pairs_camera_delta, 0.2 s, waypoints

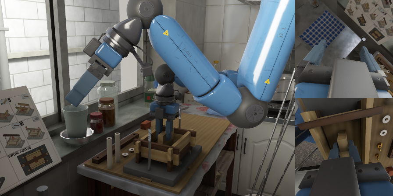R 60 136 983, -1 97 24, -88 -12 46, 27. L -149 -12 584, -65 75 12, -11 -24 96, 94. Base. Camera 496, 1 -97 -24

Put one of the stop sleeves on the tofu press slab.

R: position x=-1 y=-20 z=-6 rotation rx=-0.2 ry=+0.5 rz=+0.2 grip=+8 | L: position x=+0 y=+0 z=+0 | base forward=+0 left=+0 turn_left=+0.0
